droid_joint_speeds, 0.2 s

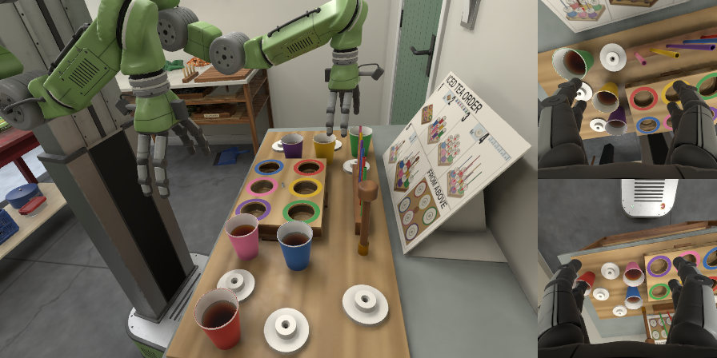R joints -5 -57 89 85 107 163 21, 345 -169 246, 0 0 -100, -3 100 0, 126, tips 18 -72 147, 18 72 147, -18 72 147, -18 -72 147. L joints 1 20 33 55 54 -140 139, 595 214 188, 0 0 -100, -7 -100 0, 126, tips 18 72 147, 18 -72 147, -18 -72 147, -18 72 147. Torso joints 817. Base. Camera 718 -547 524, -37 75 -55, 92 36 -12

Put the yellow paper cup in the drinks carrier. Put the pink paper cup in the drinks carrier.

[-0.08, 0.41, -0.72, 0.12, 0.47, -0.60, -0.43, 0.15, 0.000, 0.030, 0.000, 0.000, -0.033, 0.001, 0.000, -0.033, 0.001, 0.000, 0.033, 0.001, 0.12, -0.22, 0.03, 0.31, 0.19, -0.23, -1.36, 0.16, 0.000, -0.036, 0.001, 0.000, 0.037, 0.001, 0.000, 0.037, 0.001, 0.000, -0.037, 0.001, 0.000, 0.000, 0.000, 0.00]
